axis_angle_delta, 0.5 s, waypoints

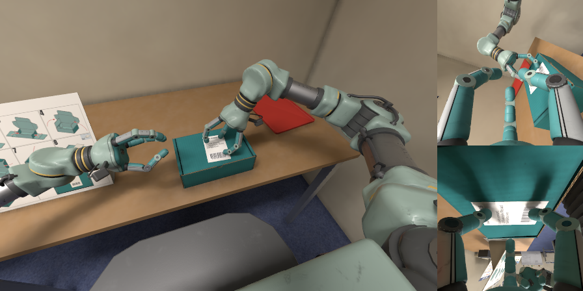R 493 -148 907, 4 47 -88, -83 51 24, 66, tips 0 -41 147, 36 21 146, -35 21 146. L 437 23 1011, -1 -100 2, -78 -1 -63, 32, tips 0 24 147, 20 -12 146, -21 -12 147. Base. Head -17 47. Camera 101 -25 1338, 64 -20 -74, -30 -95 0

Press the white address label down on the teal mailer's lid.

right position: 0.1 -0.1 0.4; rotation: -0.89 0.44 0.10 0.3; gripper: 6.6; thumb: 0.0 0.0 0.0; index: 0.0 0.0 0.0; middle: 0.0 0.0 0.0
left position: 0.1 0.1 0.0; rotation: -0.92 0.36 -0.17 0.1; gripper: 3.1; thumb: 0.0 0.0 0.0; index: 0.1 0.0 0.0; middle: 0.0 0.1 -0.1
base: 0.0 0.0 0.0
